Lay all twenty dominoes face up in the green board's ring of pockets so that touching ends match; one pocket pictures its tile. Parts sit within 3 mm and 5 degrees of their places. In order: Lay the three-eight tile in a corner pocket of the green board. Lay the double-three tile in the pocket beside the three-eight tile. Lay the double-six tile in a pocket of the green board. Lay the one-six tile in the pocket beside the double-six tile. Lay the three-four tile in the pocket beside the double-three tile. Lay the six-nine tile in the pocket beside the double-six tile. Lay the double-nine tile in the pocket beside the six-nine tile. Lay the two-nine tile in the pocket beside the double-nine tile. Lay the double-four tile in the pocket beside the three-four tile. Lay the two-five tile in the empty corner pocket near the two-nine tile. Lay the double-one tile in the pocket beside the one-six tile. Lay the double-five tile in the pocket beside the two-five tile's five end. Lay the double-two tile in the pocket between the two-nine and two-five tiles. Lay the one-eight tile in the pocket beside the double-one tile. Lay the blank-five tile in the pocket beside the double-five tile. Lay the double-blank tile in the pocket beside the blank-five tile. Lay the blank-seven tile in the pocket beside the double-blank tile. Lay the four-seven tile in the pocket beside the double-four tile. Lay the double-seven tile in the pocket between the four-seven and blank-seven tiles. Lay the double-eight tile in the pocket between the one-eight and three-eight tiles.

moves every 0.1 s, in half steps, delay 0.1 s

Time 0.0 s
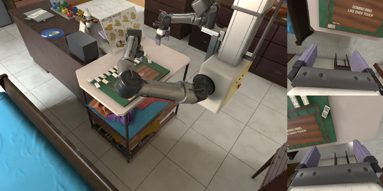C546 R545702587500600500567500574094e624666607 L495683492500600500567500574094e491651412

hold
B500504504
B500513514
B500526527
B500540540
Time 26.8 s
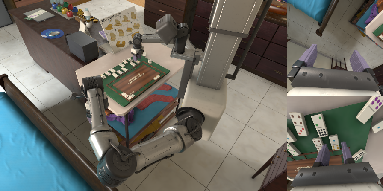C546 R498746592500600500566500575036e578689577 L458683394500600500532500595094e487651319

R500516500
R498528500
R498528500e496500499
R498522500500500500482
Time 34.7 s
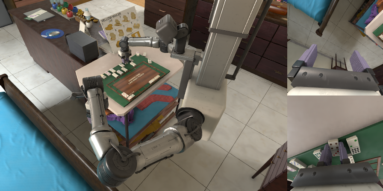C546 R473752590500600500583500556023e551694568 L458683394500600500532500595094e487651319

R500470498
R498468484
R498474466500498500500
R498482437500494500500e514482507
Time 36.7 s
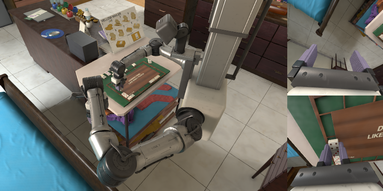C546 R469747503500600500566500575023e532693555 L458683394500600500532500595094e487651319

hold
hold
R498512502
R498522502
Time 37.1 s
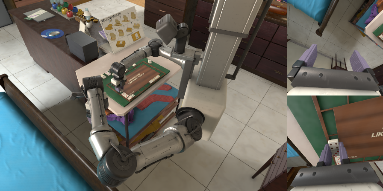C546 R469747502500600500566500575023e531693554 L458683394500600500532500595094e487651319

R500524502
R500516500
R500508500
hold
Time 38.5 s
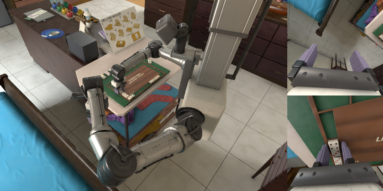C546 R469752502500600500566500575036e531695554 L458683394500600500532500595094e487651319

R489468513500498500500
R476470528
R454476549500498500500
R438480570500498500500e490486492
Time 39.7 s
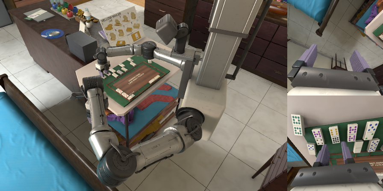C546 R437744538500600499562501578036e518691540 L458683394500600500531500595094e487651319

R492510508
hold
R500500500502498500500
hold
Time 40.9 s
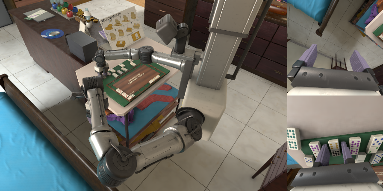C546 R434752541500600500562500579036e515696535 L458683394500600500531500595094e487651319

R500500500
hold
R500498500
R500484500
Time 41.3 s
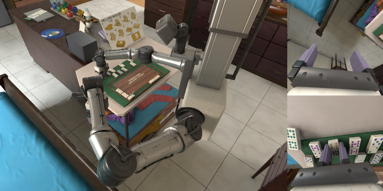C546 R434752541500600500562500579023e515696535 L458683394500600500532500595094e487651319

R502470500
R515470503500494500500
R534478505500486500500e539482553
R565484508500476500500
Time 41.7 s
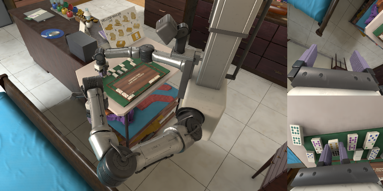C546 R435747541500600500560500580023e517693538 L458683394500600500532500595094e487651319

R591486510498466500500
R608490514498460500500
R618492512500456498500
R620492512500454498500e601488573
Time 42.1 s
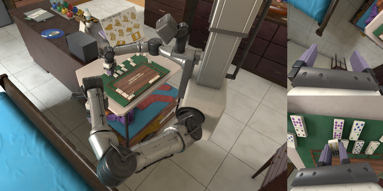C546 R452744543499600500541500591023e533691556 L458683394500600500532500595094e487651318

R622494511500452498500e607486566
R622494513498452498500e607492556
R622496513500452498500e609496547
R622498513500454500500e609494539
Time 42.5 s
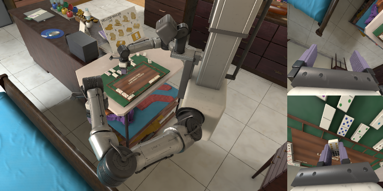C546 R478743545500600500508500600023e555689570 L458683394500600500532500595094e487651318

R622502513500454498500e612494532
R620502514500452498500e614490525
R620504514500452498500
R622508513500452500500
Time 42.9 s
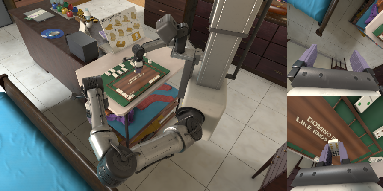C546 R503743548500600500474500597023e579688577 L458683394500600500532500595094e487651318

R622510513500452500500
R620510514500454498500
R614510513500456498500
R595512511500462498500
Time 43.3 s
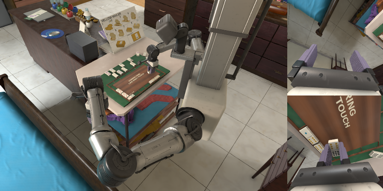C546 R532745551500600500440500580023e611685577 L459683394500600500532500595094e487651318

R574512508500472500500
R546510506500482500500
R525508502500490500500
R511504502
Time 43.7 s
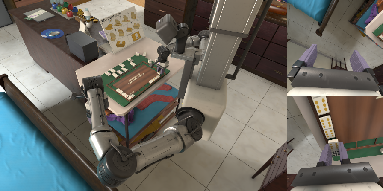C546 R546747552500600500426500568023e623684574 L459683394500600500532500595094e487651318

hold
R500500500
hold
R498502500
R498512500
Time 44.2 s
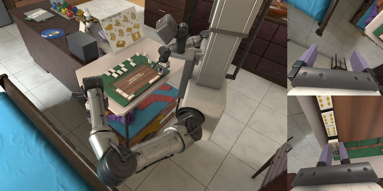C546 R547748552500600500425500566023e624684574 L458683394500600500532500595094e487651319

R500522500
R500522500
R500516500
R500510500
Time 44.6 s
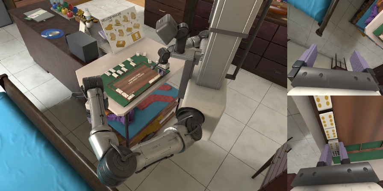C546 R547752552500600500425500566023e623684574 L458683394500600500532500595094e487651319

hold
hold
R500500500
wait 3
R500500500500500500513
hold
hold
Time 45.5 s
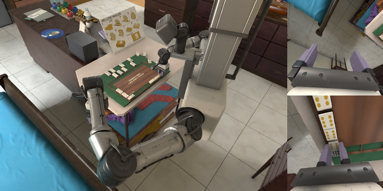C546 R547752552500600500425500566023e623684574 L458683394500600500532500595094e487651319

hold
hold
hold
R500496500
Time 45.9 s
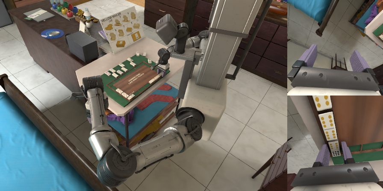C546 R547752552500600500425500566036e623684574 L458683394500600500531500595094e487651319

R500484500
R498474502500504500500
R494472512500514500500
R488478521500532500500
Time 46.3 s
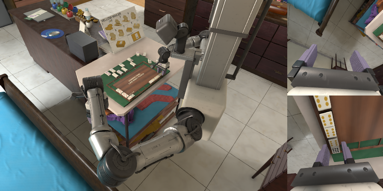C546 R546748553500600500428500570036e623684574 L458683394500600500532500595094e487651319

R481482535500554500500
R475486545500570500500
R471488554500582500500
R470488556500588500500
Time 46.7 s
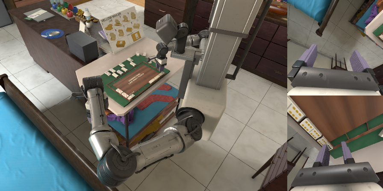C546 R542745561500600500461500592036e622684574 L458683394500600500532500595094e487651319

R470490558500590500500
R470492558500592500500
R470496558500592500500
R468498559500592500500
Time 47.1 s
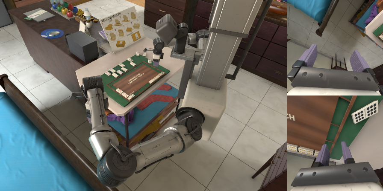C546 R536743573500600500527500596036e617684575 L458683394500600500532500595094e487651319

R470502556500590500500
R470504556502590500500
R470506556502590500500
R471508554500584500500
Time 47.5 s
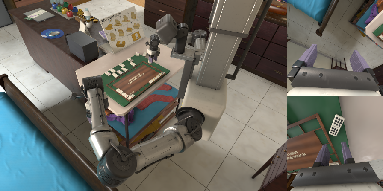C546 R529743587500600500585500552036e609686577 L458683394500600500532500595094e487651319

R475510545500568502500e470500505
R483510533502550502500
R490510519502532500500
R496510509500516500500
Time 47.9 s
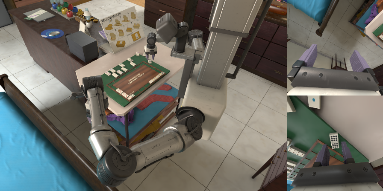C546 R525745594500600500599500515036e604686578 L458683394500600500532500595094e487651318

R498504502500506500500
hold
hold
R500500500
R500506500
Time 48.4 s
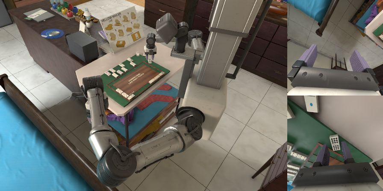C546 R524746594500600500599500512036e603687578 L458683394500600500532500595094e487651318

R502520502
R502528502
R502528502
R500520500500500500482
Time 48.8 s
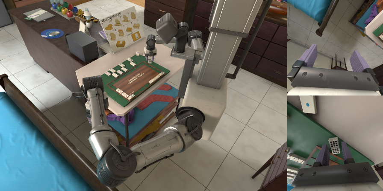C546 R525751595500600500599500512036e603688578 L458683394500600500531500595094e487651318

hold
hold
hold
hold
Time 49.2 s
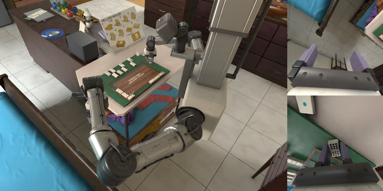C546 R525752595500600500599500512025e603688578 L458683394500600500532500595094e487651318

hold
R500494500
R500480500
R503468495500496500500
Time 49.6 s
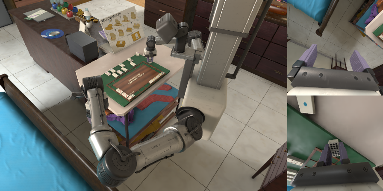C546 R525751595500600500599500512023e603688578 L458683394500600500532500595094e487651318

R510464481500488500500
R520470461500476500500
R532478435500460500500
R543484416500446500500
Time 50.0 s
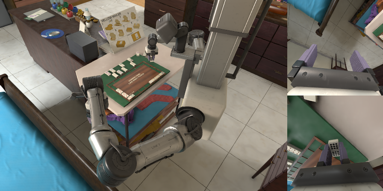C546 R528744589500600501597500525023e606686578 L458683394500600500532500595094e487651318

R550492403498438500500
R550500403498438498500e547496489
R543512418500448498500e535500490
R533520437500460498500e521502493
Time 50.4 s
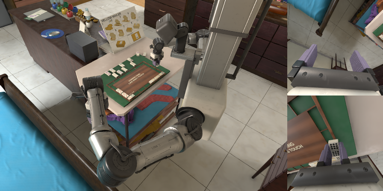C546 R538743569500600501577500563023e617684576 L458684394500600500531500595094e487651318

R520522461498474500500e510500498
R510520481498486500500e504500499
R503512493e500500500
Re498500500
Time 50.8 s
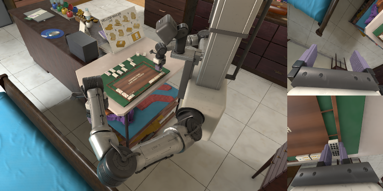C546 R541747562500600500566500575023e620684575 L458683394500600500532500595094e487651319

R500500500
hold
R500504500
R498514502
R498522502
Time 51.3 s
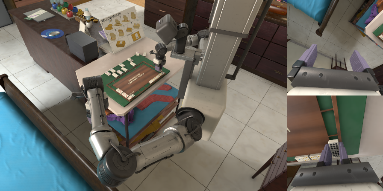C546 R541748562500600500566500575023e620684575 L458683394500600500532500595094e487651319

R498522500
R500516500
hold
hold
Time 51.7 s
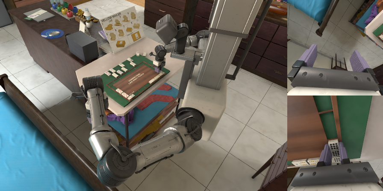C546 R541752562500600500566500575023e619685575 L458683394500600500532500595094e487651319

R500500500500500500513
hold
hold
hold
hold
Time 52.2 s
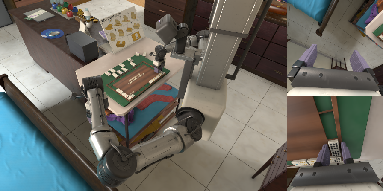C546 R541752562500600500566500575036e619685575 L458683394500600500532500595094e487651319

hold
hold
R500490500
R498476500
R487470507
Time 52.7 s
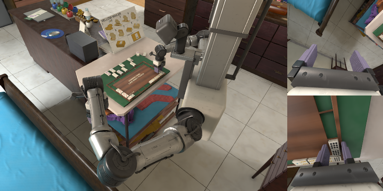C546 R541750562500600500566500575036e619684575 L458683394500600500532500595094e487651319

R473472516
R445476531
R420480547
R403484559
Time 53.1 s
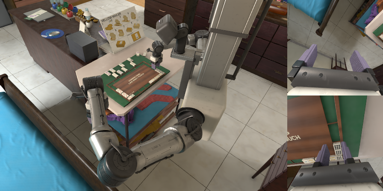C546 R531745569500600500566500575036e611686577 L459683394500600500531500595094e487651319

R393488563
R388492567
R388494567e387516499
R388498567e383512492
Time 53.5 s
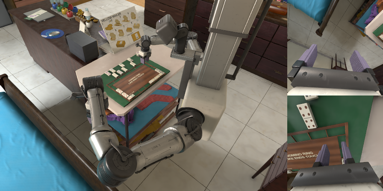C546 R508743582500600499566500575036e589691578 L458683394500600500532500595094e487651319

R389504564e380512484
R406512556e393512479
R426514545e413506479
R452514531e443504482
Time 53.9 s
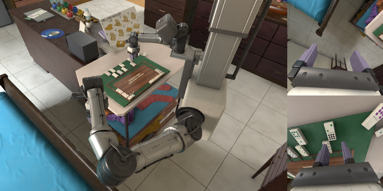C546 R489744593500600499566501575036e571693575 L458683394500600500532500595094e487651319

R473514518
R488510509
hold
hold
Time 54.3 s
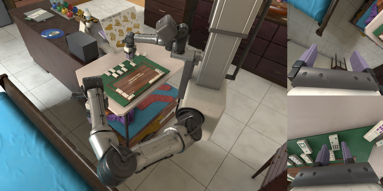C546 R484746596500600500566500575036e562694573 L458683394500600500532500595094e487651319

hold
R500514500
R498528500
R498530500
R498522500500500500482
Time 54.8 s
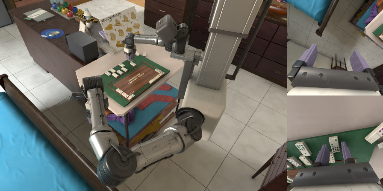C546 R484749597500600500566500575036e561695572 L458683394500600500532500595094e487652319

R500512500
hold
hold
R500500500
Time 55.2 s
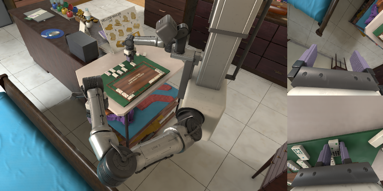C546 R483752597500600500566500575023e561696572 L458683394500600500532500595094e487652319

hold
R500498500
R500484500
R502470500
R515466493
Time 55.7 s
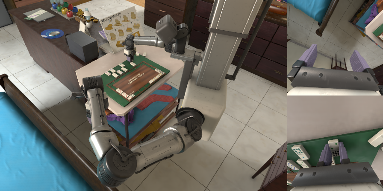C546 R484751596500600500566500575023e561696572 L458683394500600500532500595094e487652319

R533470482
R562476467
R586482456
R605490447
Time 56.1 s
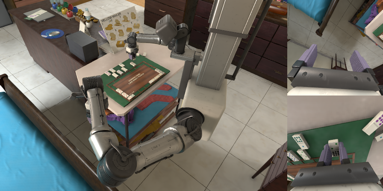C546 R490744593500600500566500575023e570693575 L458683394500600500531500595094e487652319

R612494442
R615500439
R611508440
R595514450
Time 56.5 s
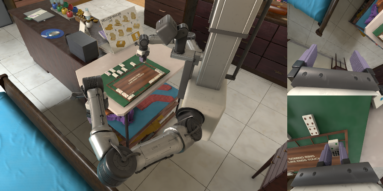C546 R513743581500600501566500575023e595690578 L458683394500600500532500595094e487652319

R573518461
R546520475
R526518486
R511510495
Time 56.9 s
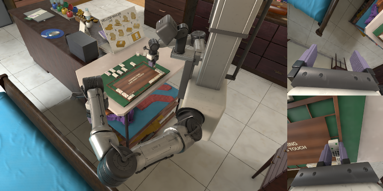C546 R530747572500600500566500575023e610687577 L459683394500600500531500595094e487652319

hold
R500500500
hold
R500502500
R498512500
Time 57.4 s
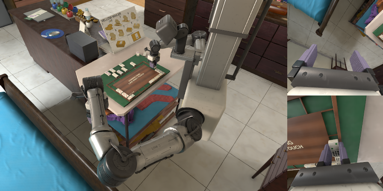C546 R531747572500600500566500575023e611687577 L458683394500600500532500595094e487652319

R498522500
R498522500
R498518500
hold
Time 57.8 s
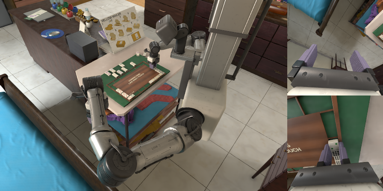C546 R530751572500600500566500575023e610688577 L458683394500600500532500595094e487652319

hold
hold
R500500500500500500513
hold
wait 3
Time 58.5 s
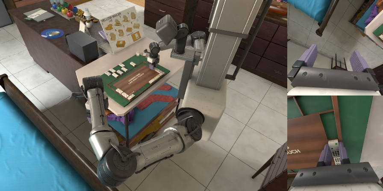C546 R530752572500600500566500575024e610688577 L458683394500600500532500595094e487652319

hold
hold
hold
R500494500
R500480500
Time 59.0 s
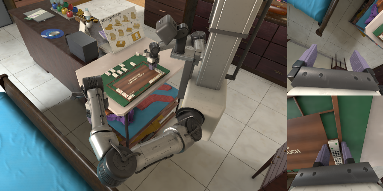C546 R530752572500600500566500575036e610688577 L458683394500600500532500595094e487652319

R495470503
R481468506
R459474509500502500500e467500508
R436478515
